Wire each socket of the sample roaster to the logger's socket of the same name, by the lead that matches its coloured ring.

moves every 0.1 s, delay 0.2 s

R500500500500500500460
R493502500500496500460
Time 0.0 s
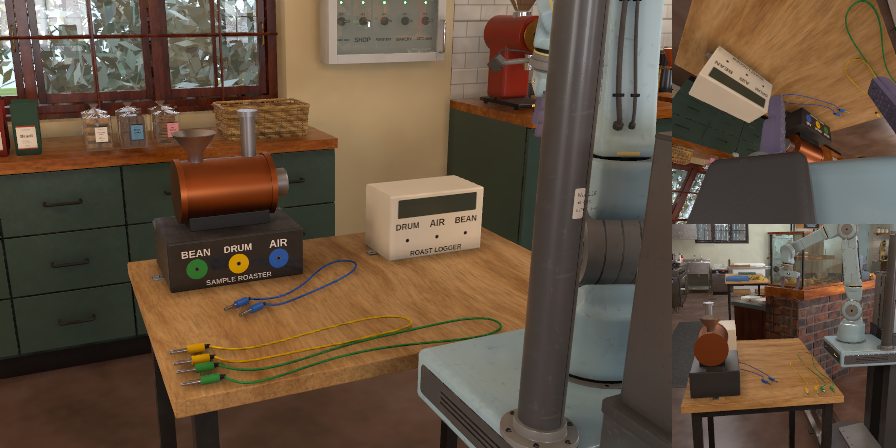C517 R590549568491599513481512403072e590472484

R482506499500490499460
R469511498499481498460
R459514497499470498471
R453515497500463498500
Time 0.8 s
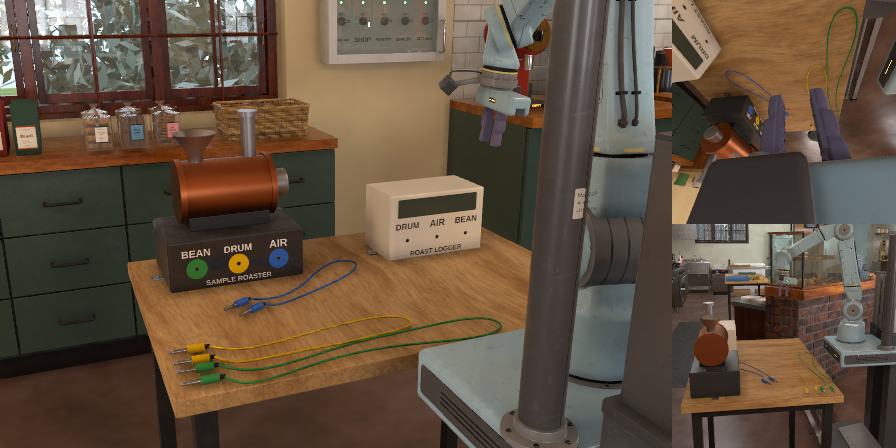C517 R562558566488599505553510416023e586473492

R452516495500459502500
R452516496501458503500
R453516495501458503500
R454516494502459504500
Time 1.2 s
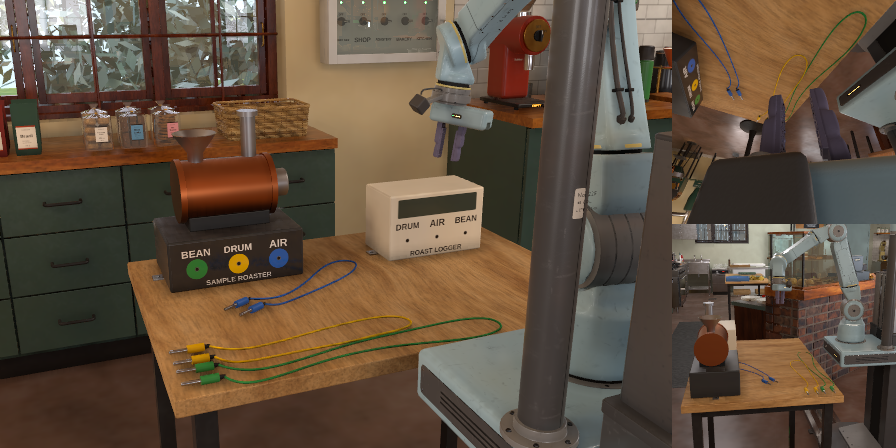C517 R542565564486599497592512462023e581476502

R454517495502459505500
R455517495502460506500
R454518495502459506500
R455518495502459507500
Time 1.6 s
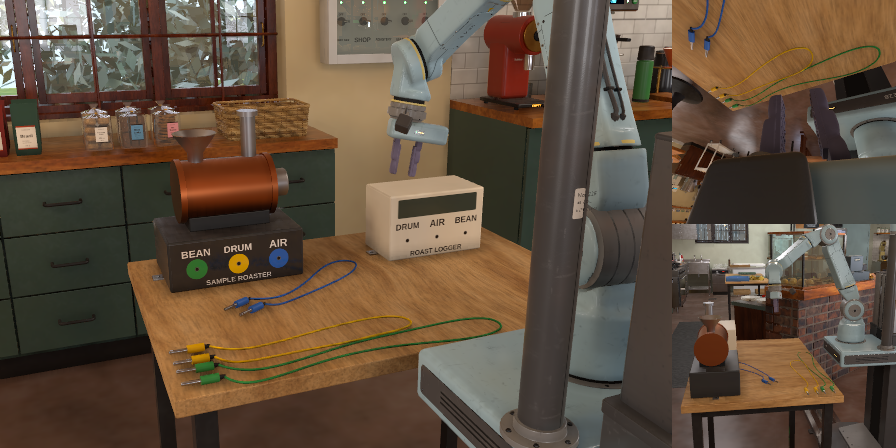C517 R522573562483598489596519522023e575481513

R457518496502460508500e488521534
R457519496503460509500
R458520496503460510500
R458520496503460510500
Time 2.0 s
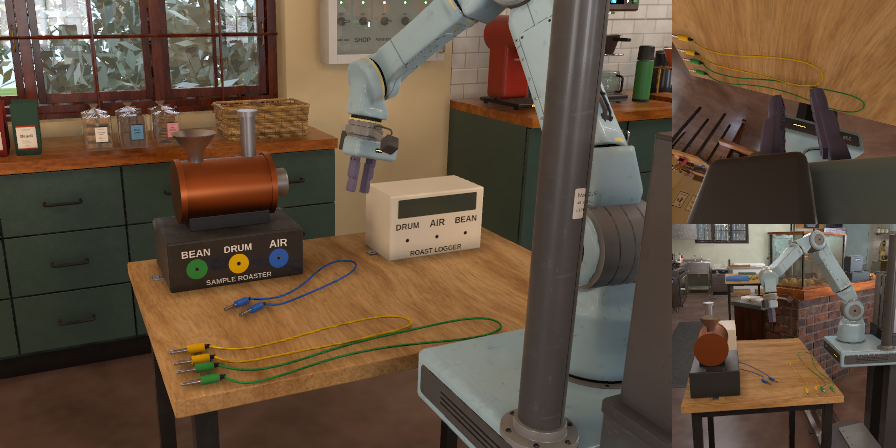C517 R502581560482597482562526574023e568490528

R458522497504460511500
R459523497504461512500
R460524497504461513500
R461526498504462514500
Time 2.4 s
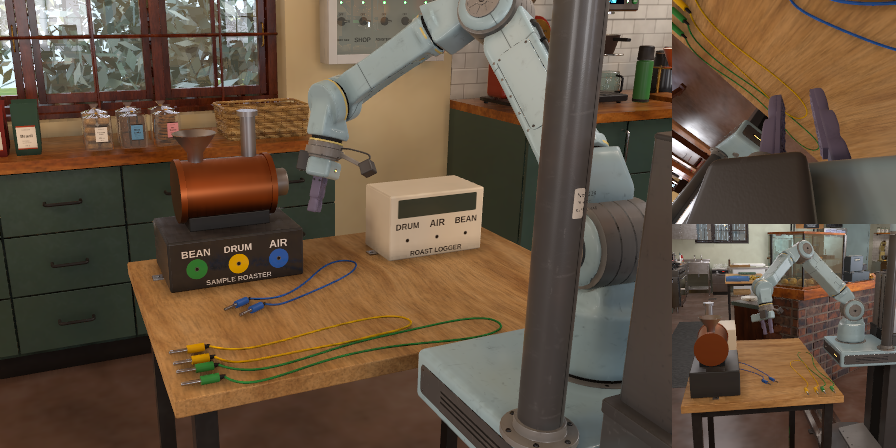C517 R484590558480595474504527596023e560504541

R462529499504462514500
R465530499505463514500
R468532500505464515500
R474533500504469514500
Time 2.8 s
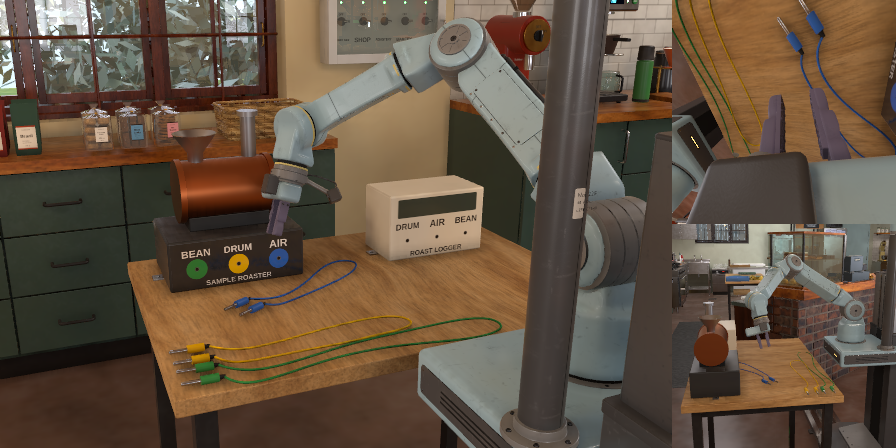C517 R466604557477592467441514579023e550522552

R481532501503475511500
R489526500502483508500
R495518500502491504500
R499509501501496502500
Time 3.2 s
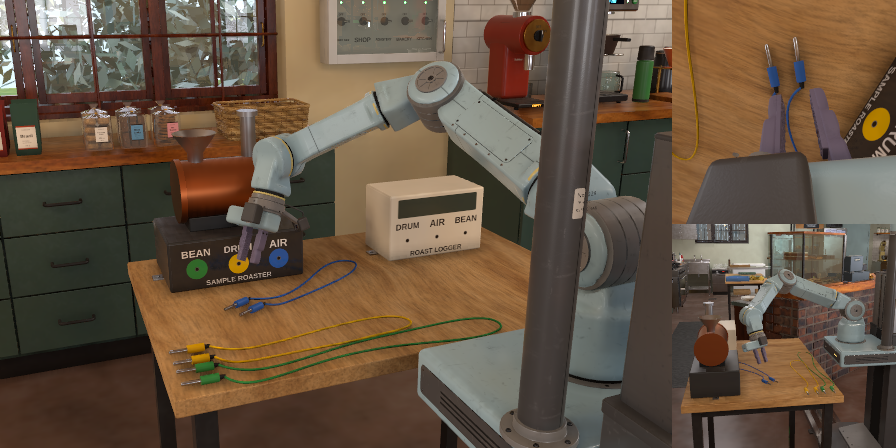C517 R459615557476590462418502557023e543538557

hold
hold
R501500500
hold
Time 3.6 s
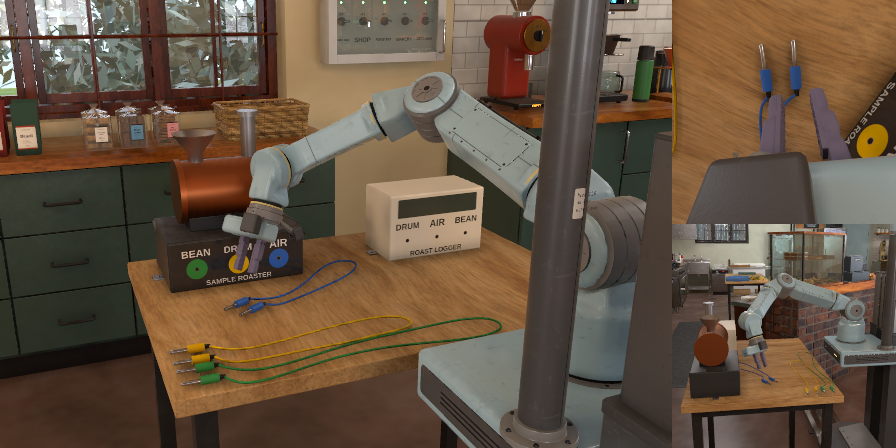C517 R458617557476589462416500554023e543540557

R499505499500501500500
R497513497500503500500
R497520496500504500500
R497522497500505500500
R497521498500505500500
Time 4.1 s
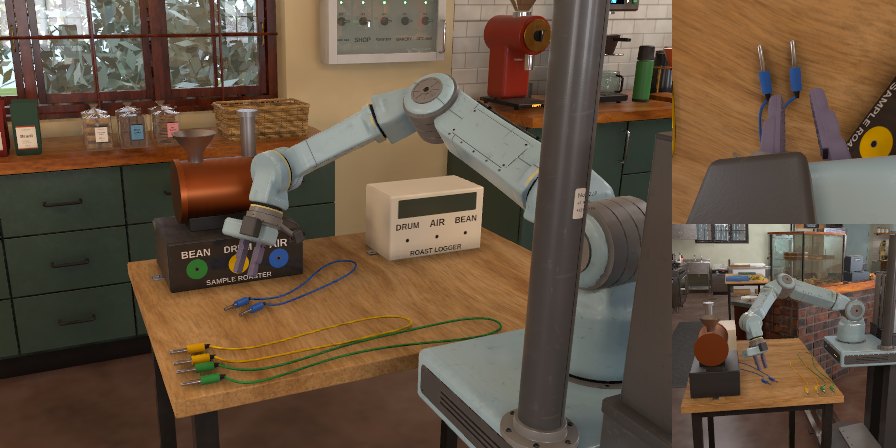C517 R458622556475589463418500557023e542542558

R498521499500504500500
R500517500
R500512500
R500507500
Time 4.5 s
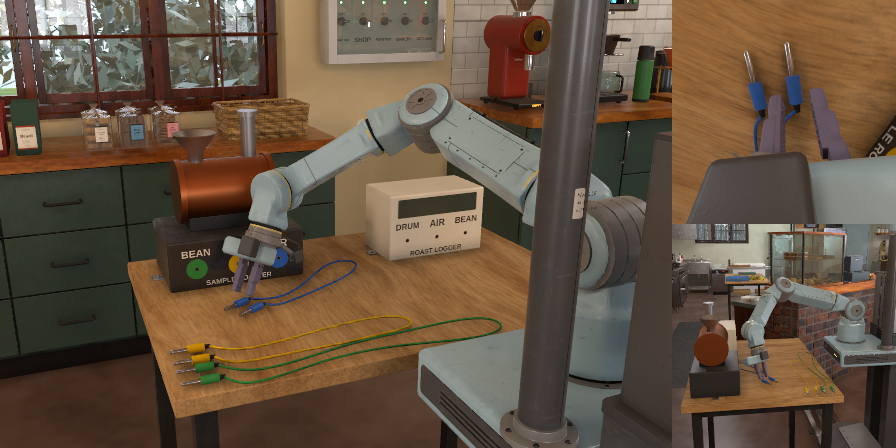C517 R457631556473589465421500561023e541546558

R500503500
hold
hold
R500500500500500500477
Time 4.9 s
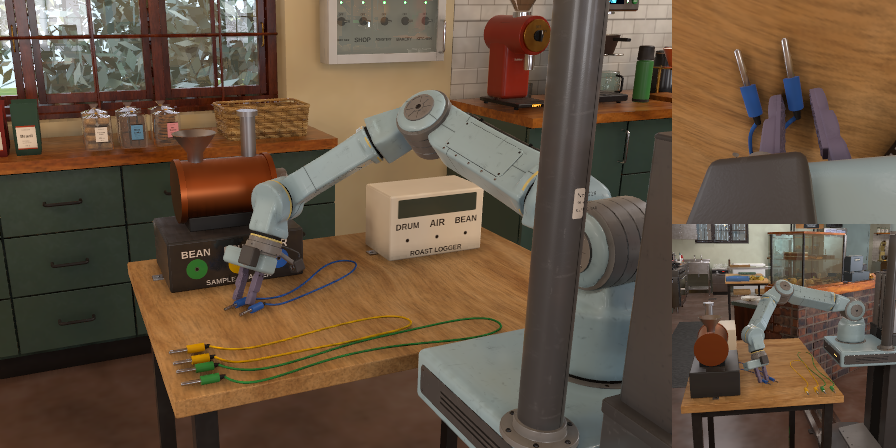C517 R457633556473589465421500561023e541548559

hold
hold
hold
hold
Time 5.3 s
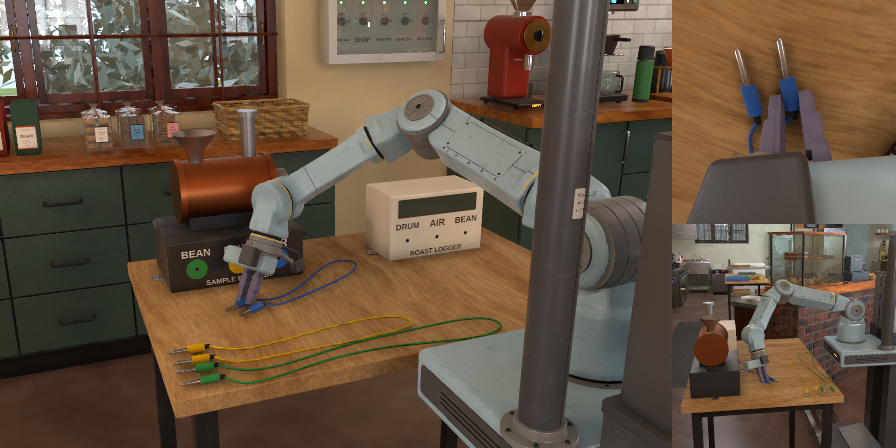C517 R457633556473589465421500561013e541548559

hold
hold
hold
R504489498500501500500
R510478496500502499500
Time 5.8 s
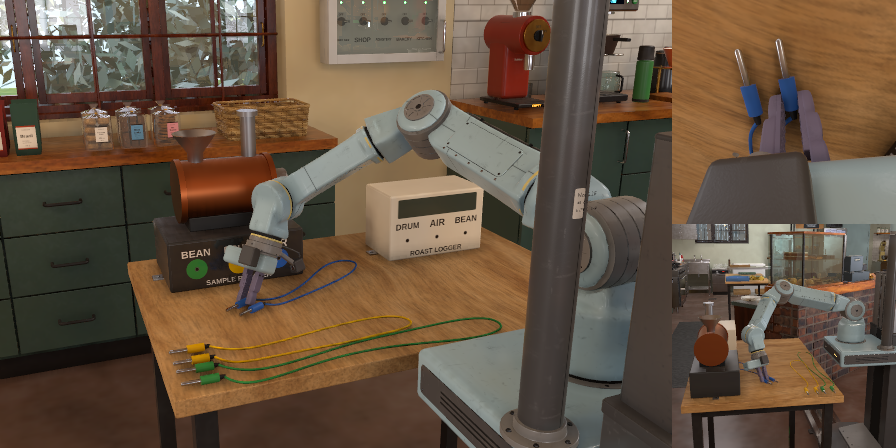C517 R457632556473589465421500561013e541548559

R525470500501507497500e523466500
R538470507502514494500
R545475512502521492500
R544484515503526491500
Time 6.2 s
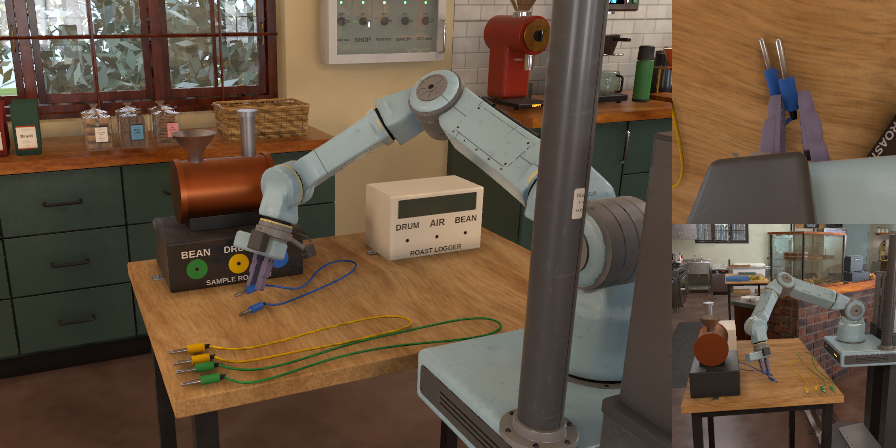C517 R467622556473591469428502570013e550534558

R543490518503528491500
R543493519503528492500
R543496521504529494500
R543497521504529495500
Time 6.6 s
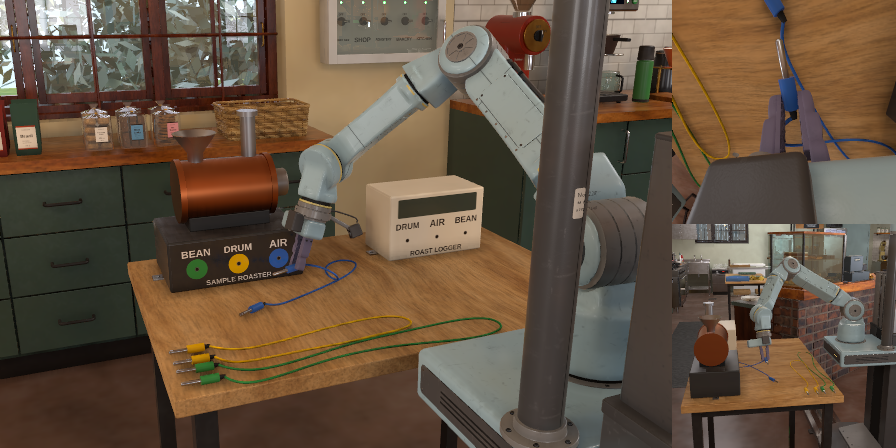C517 R488616565475596486468505594013e559517552

R542498521504529496500
R542499522504529497500
R542499522504529499500
R542498522504529500500
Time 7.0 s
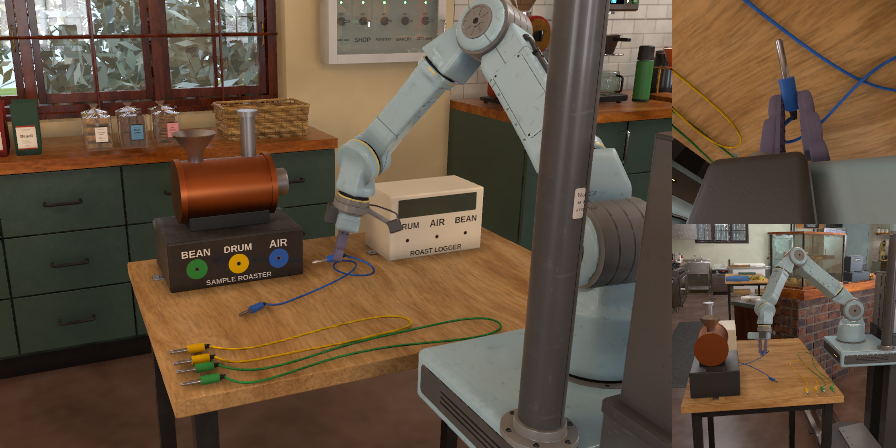C517 R504615573476597501506501600013e564506545

R542498522504529501500
R543499523505529502500
R543500524505529503500
R542501524505529504500
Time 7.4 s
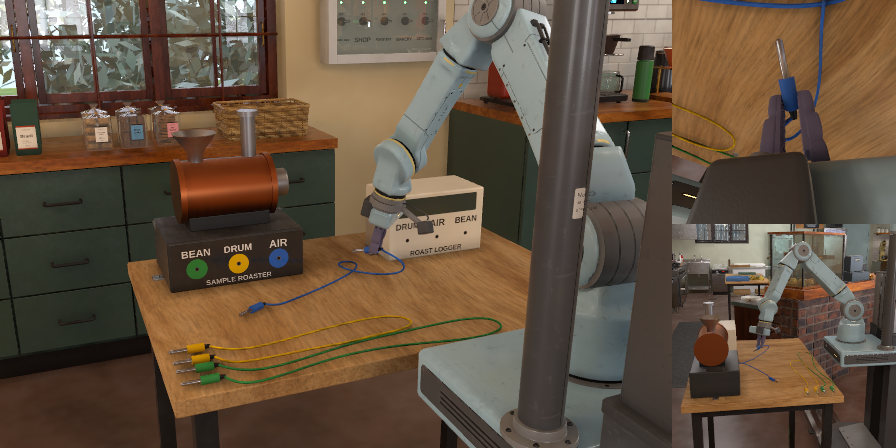C517 R525615584479596519553495585013e567499540

R541502525505528506500
R541504527506528507500
R541507530505526507500
R539510531504523507500
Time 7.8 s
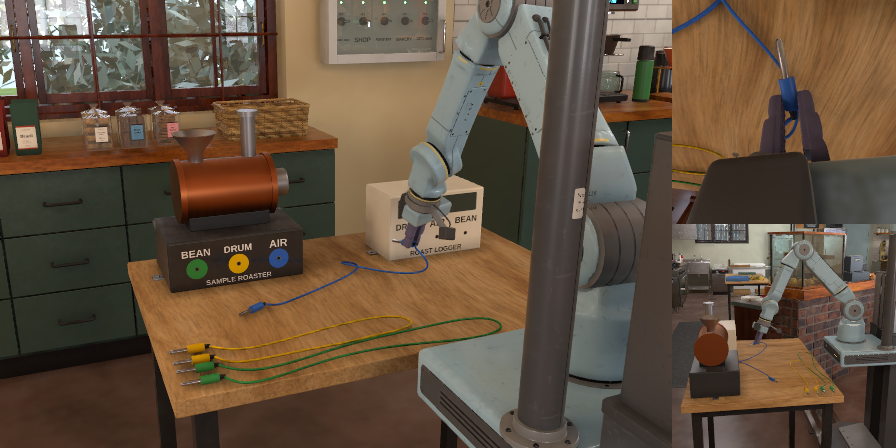C517 R543616595481592535583496555013e570498539

R533513529503515505500
R524515525502508503500
R513513518
R506508511
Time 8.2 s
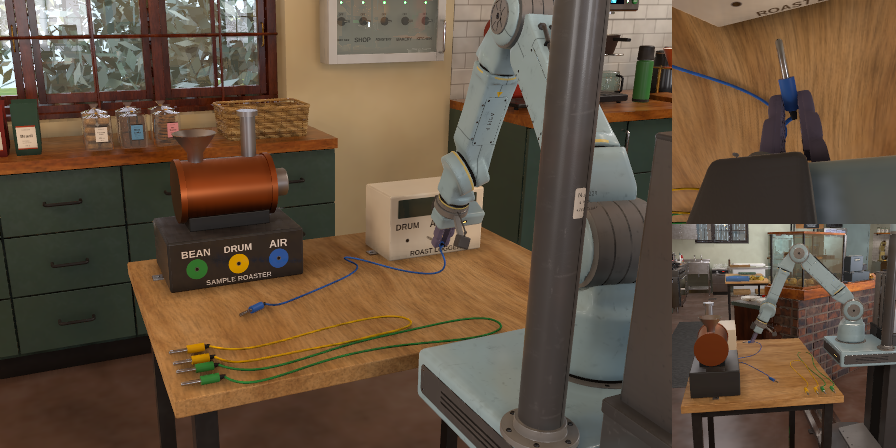C517 R555621605483589541593500538013e577504547

R502504504
hold
R500500500
hold
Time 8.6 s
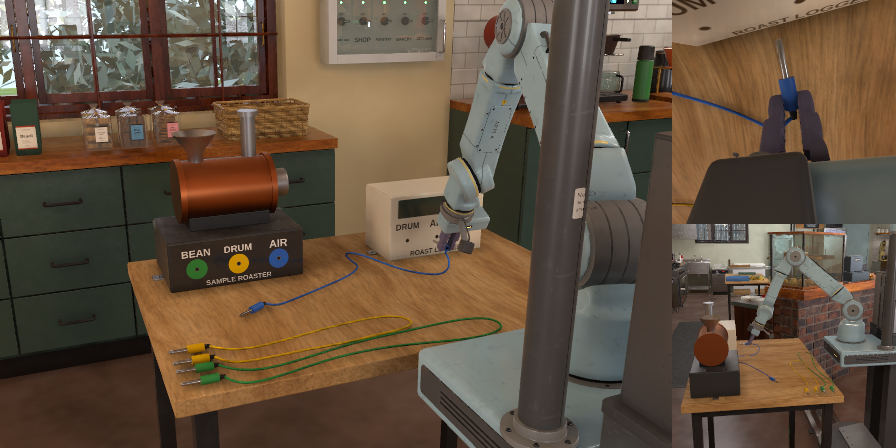C517 R557623608483589542593500538013e579506549

R500500501
R502500503
R504500505
R506499507
R507499508
R505500508
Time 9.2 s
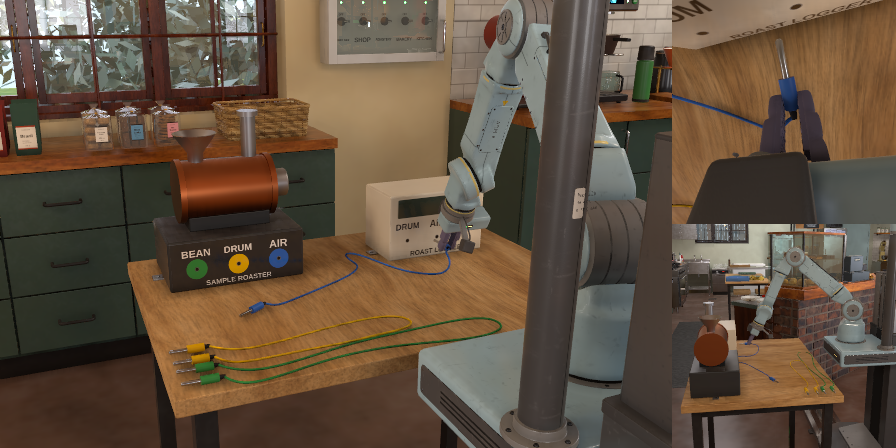C517 R558623610483589542593500538013e581507550

R503500508
R500500508
R498500508
R496500508
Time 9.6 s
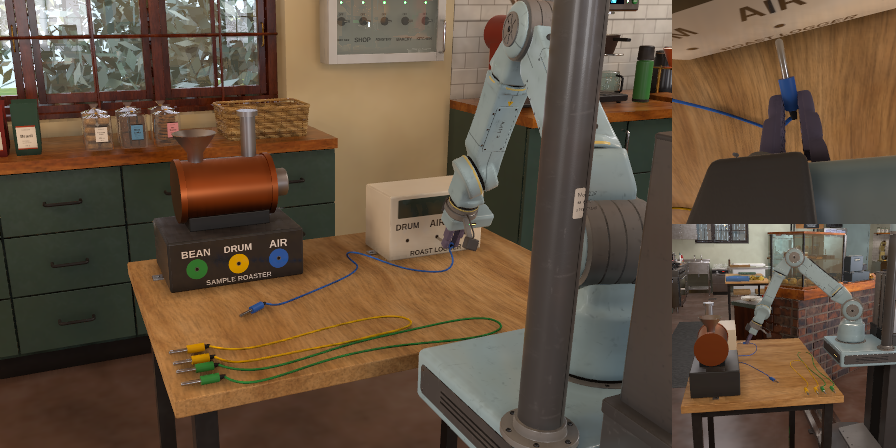C517 R560623613483589542593500538013e583508551

R495499509
R495500510
R496500510
R495500511
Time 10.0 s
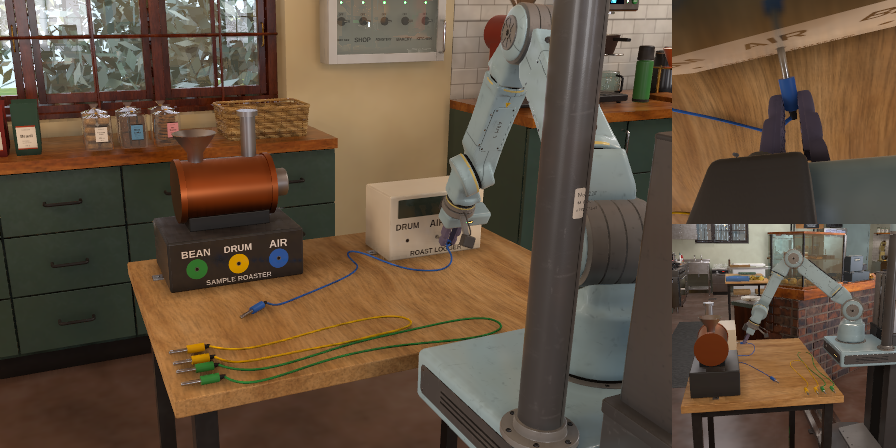C517 R558623617483589542593500537013e582510553

R495500512
R494500513
R493500515
R494500513
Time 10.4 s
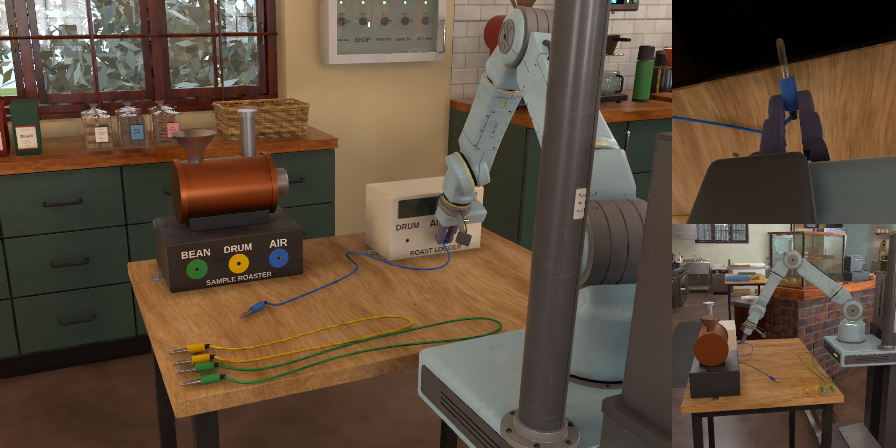C517 R557623620483590541593500537012e581512554

R495500511
R495500511503499501500
hold
hold
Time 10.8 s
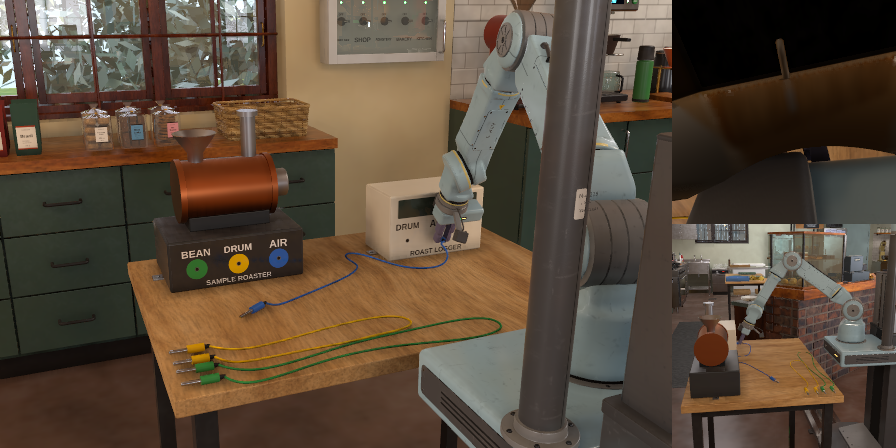C517 R556623622484590540593500537013e581513555

hold
R498500504
R500500499502499501500
R501500498
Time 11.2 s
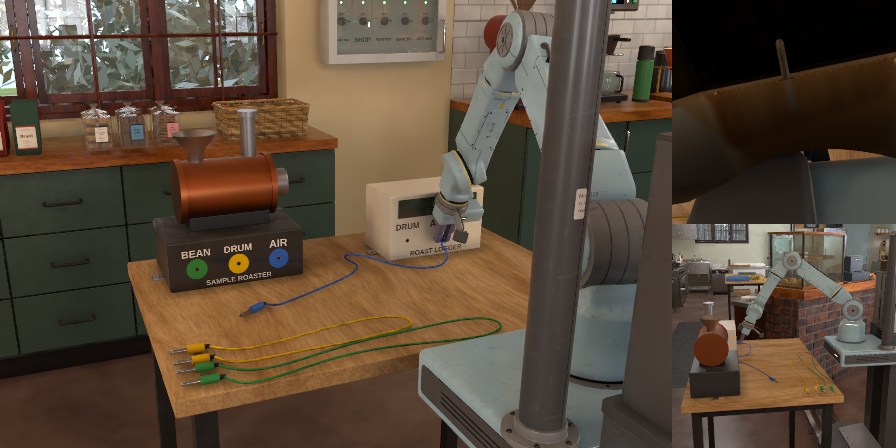C517 R556623622484590541593500537013e581512554

R501500498501500500500
hold
hold
R500500500
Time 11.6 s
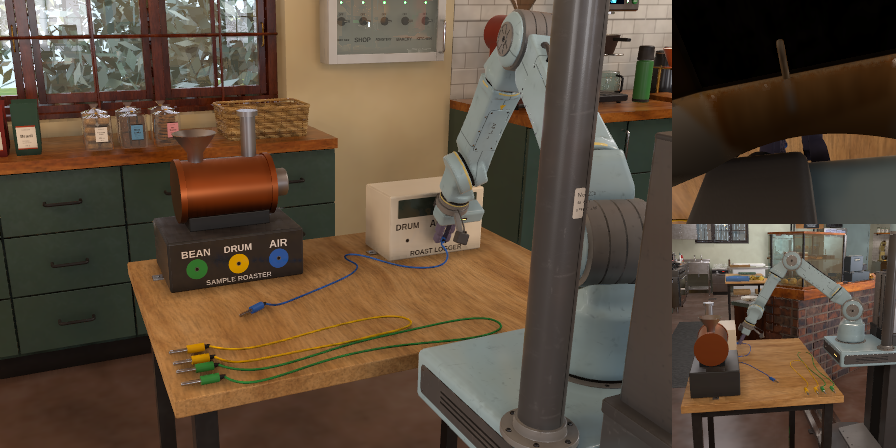C517 R557623622483589542593500538012e581512554

hold
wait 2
R500500500500500500510
hold
hold
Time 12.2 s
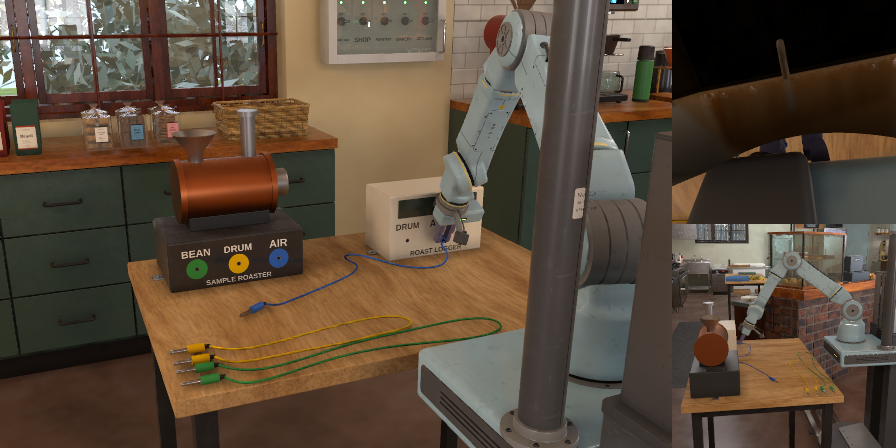C517 R557623622483589542593500538013e581512554

hold
hold
hold
R498491492
R493482482500499500500
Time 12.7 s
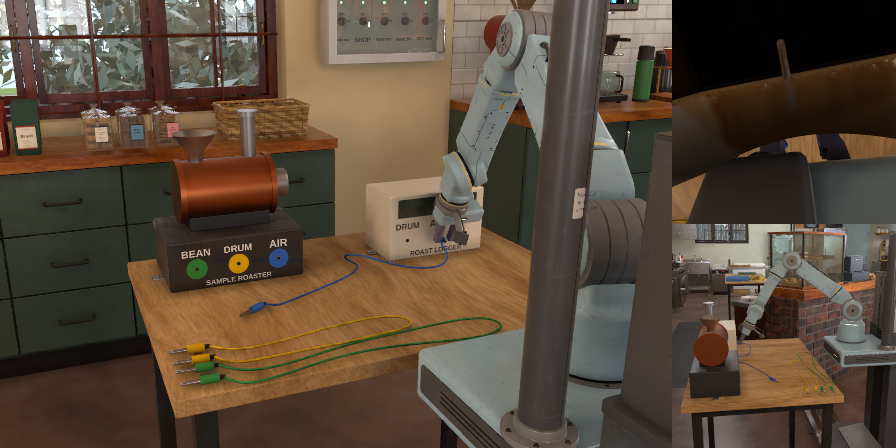C517 R556623622483589542593500538023e581512554

R479477472499494498500
R467480466497488495500
R461485465496480493500
R462491467495475492500
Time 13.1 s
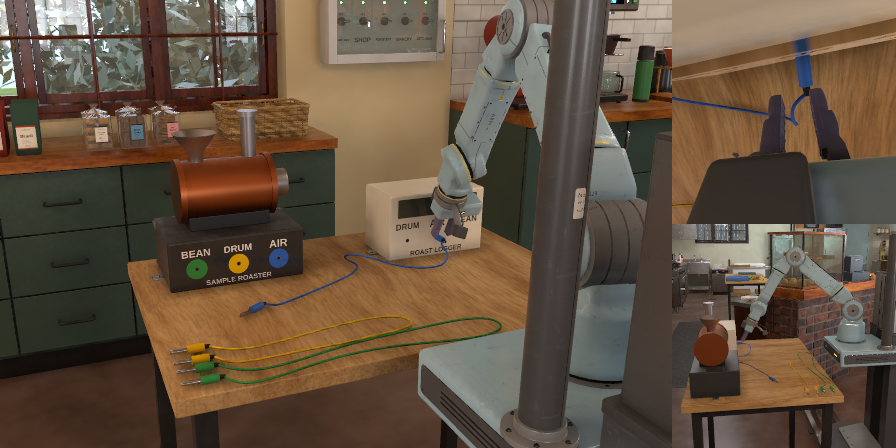C517 R548615611483591539589498546023e576503546

R463495470494472492500
R462496471494471493500
R462498472494470495500
R462499473495470496500
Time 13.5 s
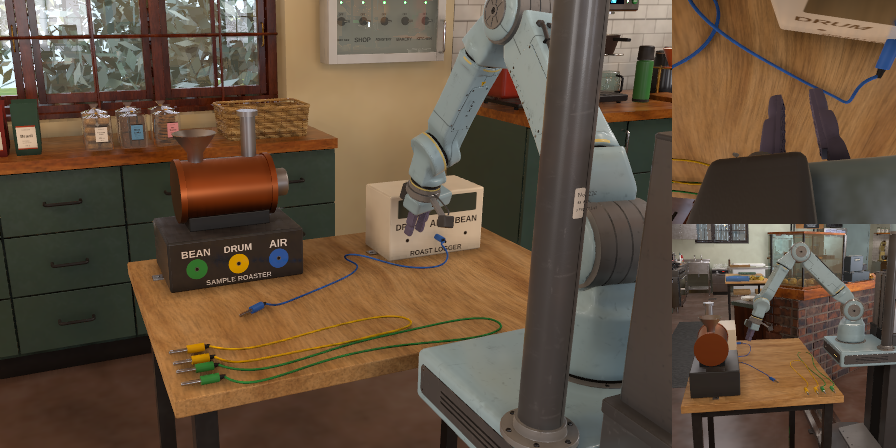C517 R532612597481595524563493577023e572501542

R463499473495471497500
R462499472495471499500
R463500474495471500500
R462500473496470501500
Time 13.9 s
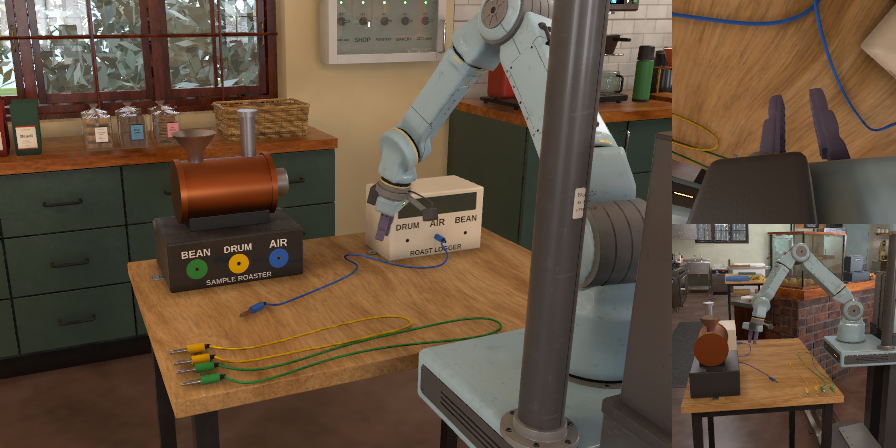C517 R518611587479597510529497596023e571504545

R462500473496470502500
R462500474496470503500
R463501475496471505500
R462502474496471506500
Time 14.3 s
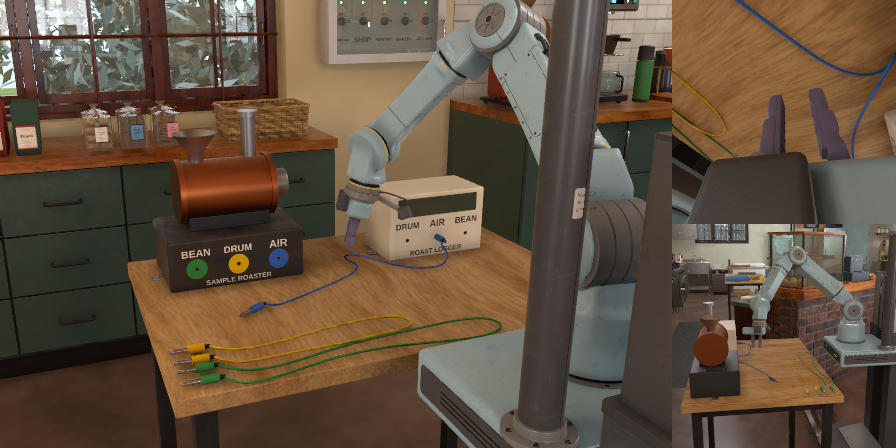C517 R499611574477597491479504598023e568511550

R463504474496471507500
R463506474496471508500
R462510474496473509500
R461513474497476509500
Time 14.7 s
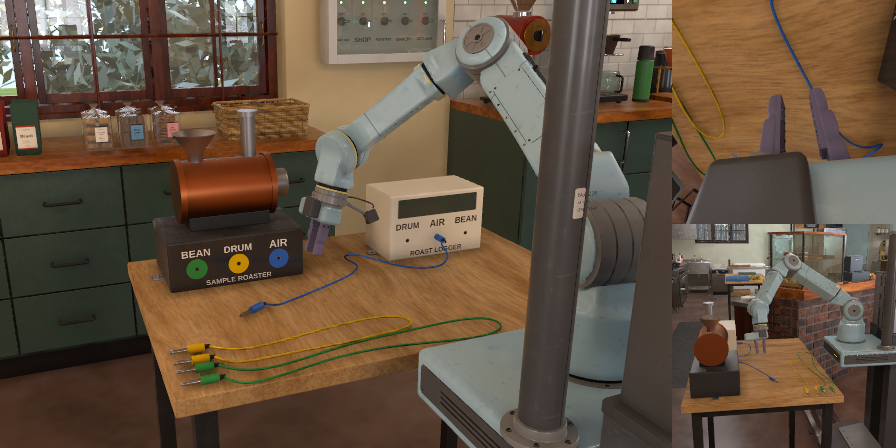C517 R483613563475593475439505579023e562522556

R465516476498483507500
R473517481499491504500
R483514488
R490510493
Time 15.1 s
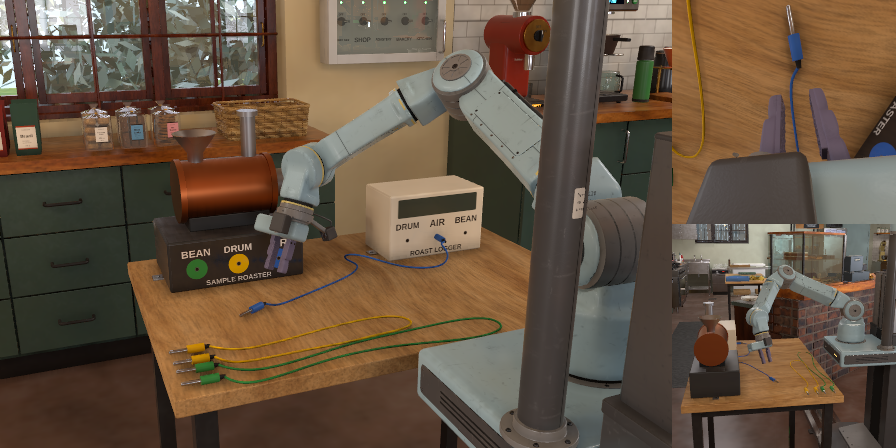C517 R468619553474590465420501560023e552534559

R497505497
hold
hold
R500500500
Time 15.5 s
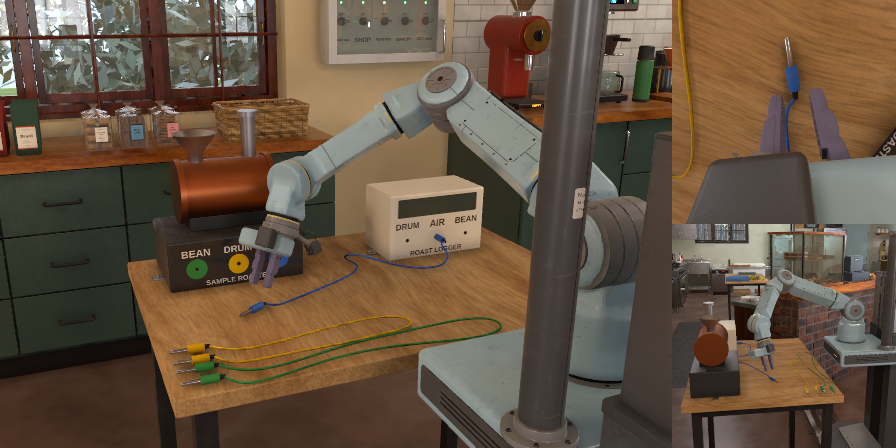C517 R466622551474590465420500560023e549536559

R499501499
R498507496
R497515494
R497520495
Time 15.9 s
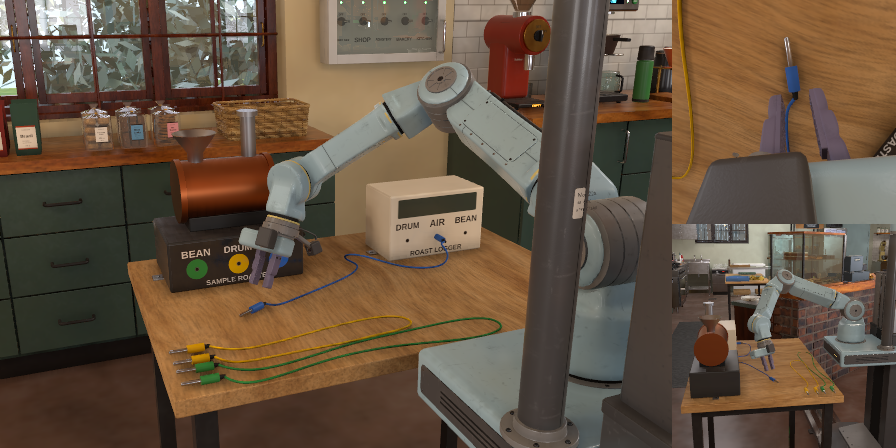C517 R466623551473590465420500560023e549536559

R499520498
R500516499500501500500
R500511500
R500506500
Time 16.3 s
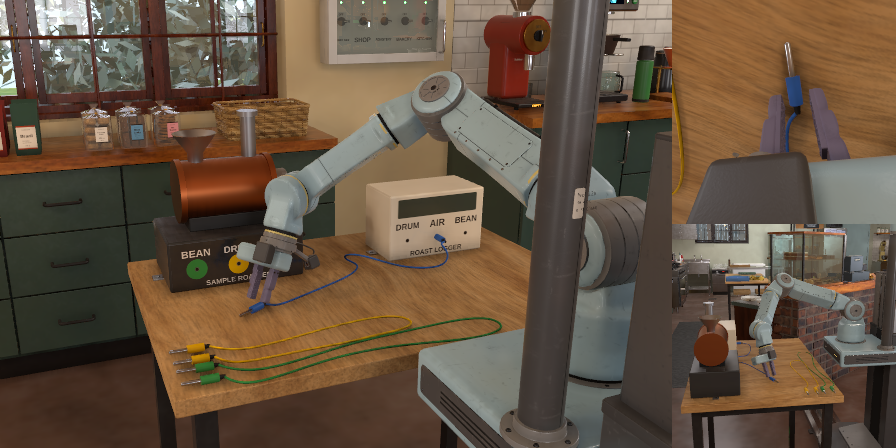C517 R465631549473590465421500561023e546541560

hold
hold
R500500500500500500477
hold
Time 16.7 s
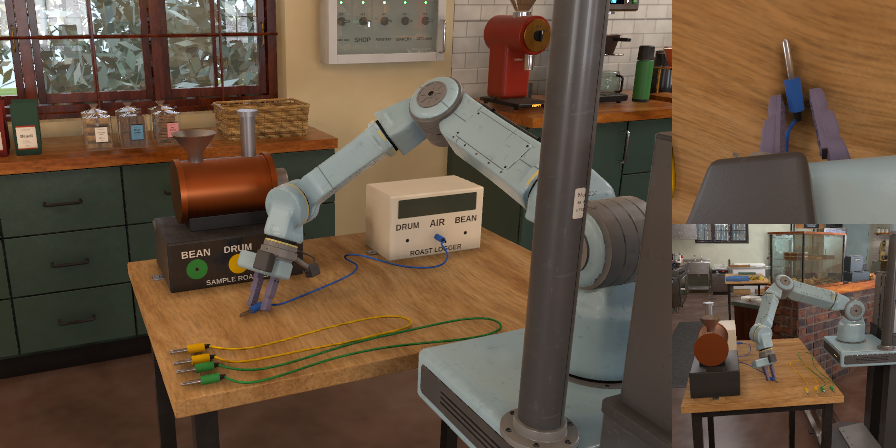C517 R465633549473590465421500561023e546542560

hold
hold
hold
hold
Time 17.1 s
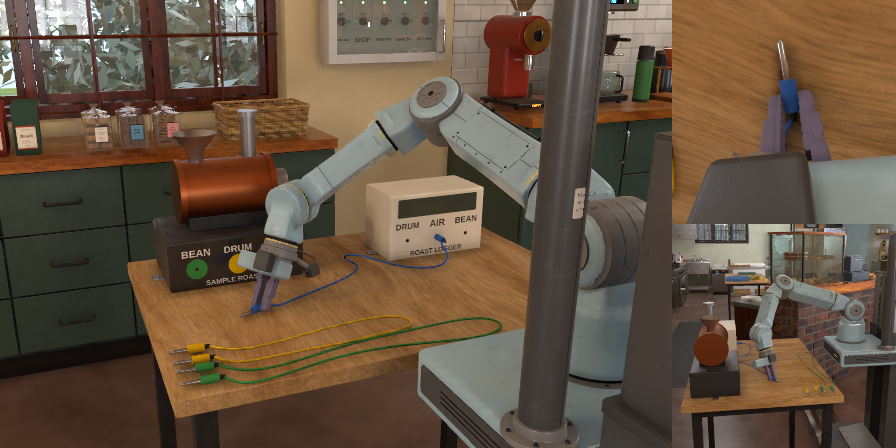C517 R465633549473590465421500561013e546542560

hold
hold
R500489501500502499500
R500480501501506498500
R501478501502514495500
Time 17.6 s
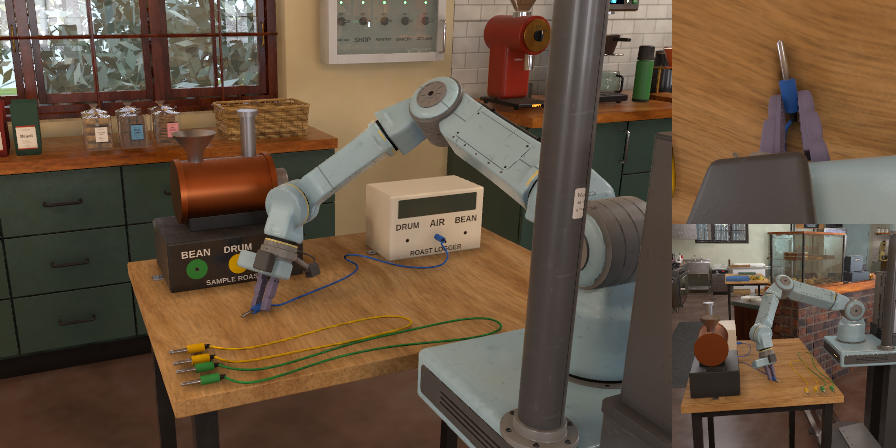C517 R465631550473590465421501562012e546541559

R500484501502522492500
R500486502503526491500
R500487502504527491500
R501488504504528493500
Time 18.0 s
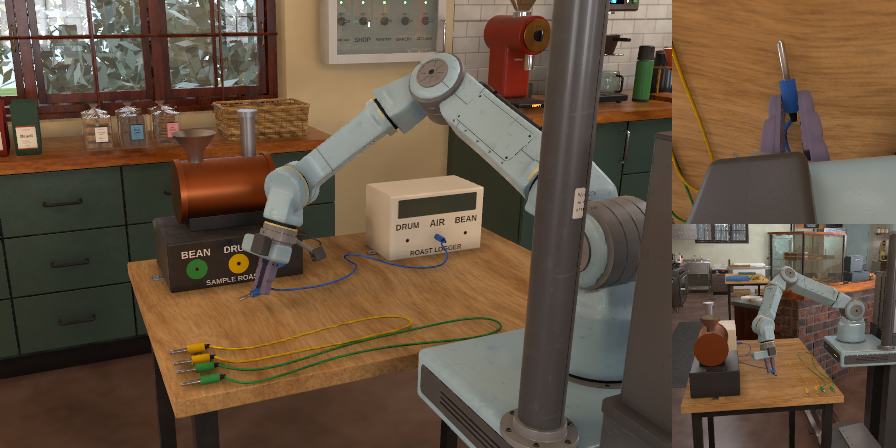C517 R465623550474593476443505582012e544528552

R501489505504529494500
R503491507503529495500
R503492508503528496500
R504495510504528497500
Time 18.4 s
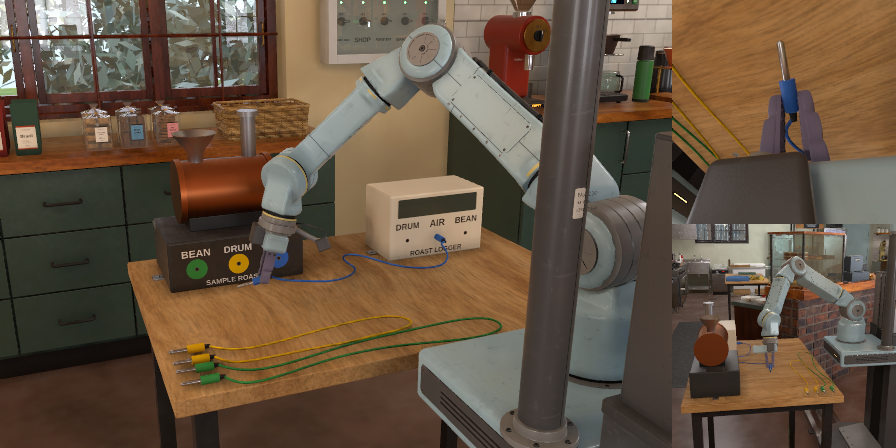C517 R466619552476597492483504598012e538517541

R504497510505529498500
R504499511505529500500
R504500512504529501500
R504502513504529502500
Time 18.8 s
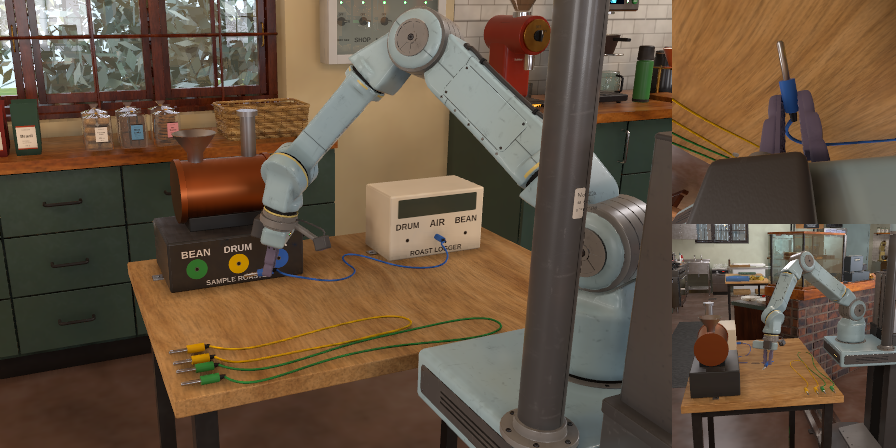C517 R468617557478597510530497595012e532511529

R503503513505529503500
R502504512505529504500
R502504512505528505500
R502505512505528506500
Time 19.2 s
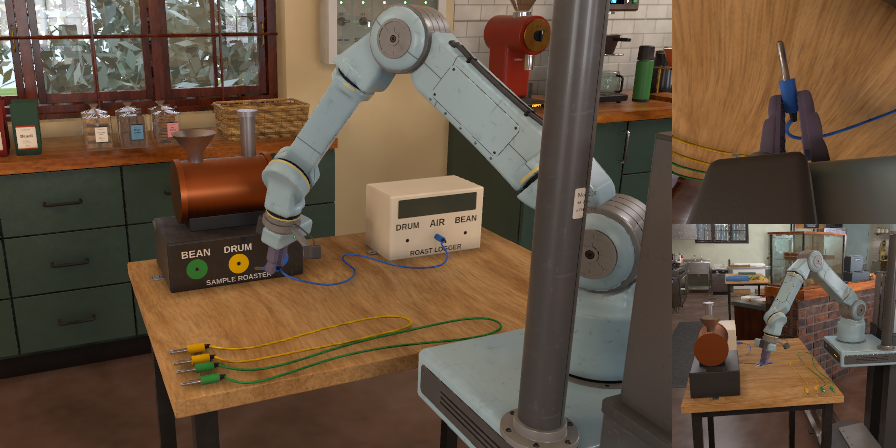C517 R469618562480595524564494577012e525510519

R501505512505526507500
R501506513505523507500
R501507514504518506500
R501508514503511504500
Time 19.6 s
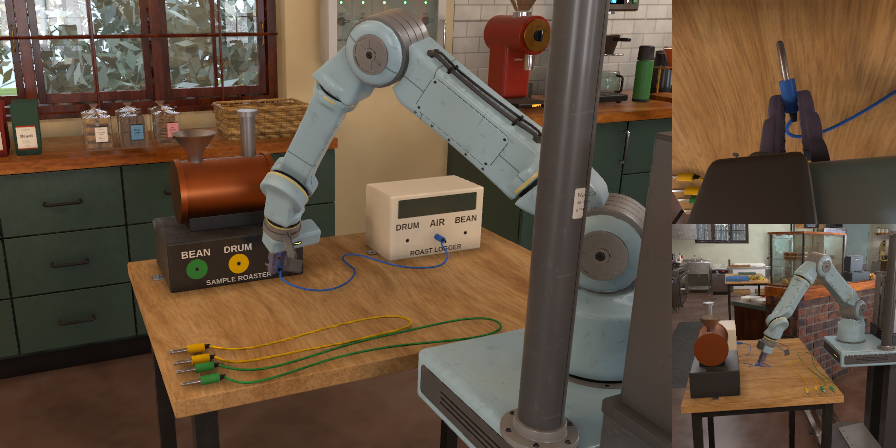C517 R470620568482591538589498546012e516513509

R501509512
R500506507
R500502503
hold
